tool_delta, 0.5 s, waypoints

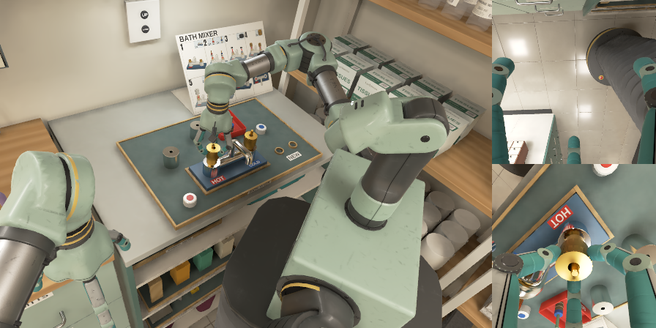R -2 686 756, 0 100 0, -84 0 54, 36, tips 0 -26 147, 23 13 146, -22 13 147. L -175 548 250, 0 100 0, 42 0 91, 142, tips 0 82 147, 71 -41 147, -71 -41 147. Base. Camera 818, 10 69 71, 99 -14 0

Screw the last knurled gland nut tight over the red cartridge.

R500499507500500500485t500517493i481487490m520486490 L500500500 B500500500
